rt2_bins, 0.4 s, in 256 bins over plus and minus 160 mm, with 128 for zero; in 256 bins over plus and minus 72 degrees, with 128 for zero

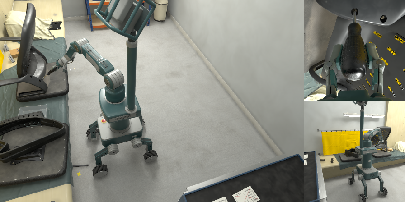R 463 -553 328, 81 -1 -59, 55 40 74, 31. Base. Camera 192 1013 1569, -28 -59 -75, -94 33 9

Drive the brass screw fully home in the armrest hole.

0 129 129 128 168 134 99 255 128 128 128
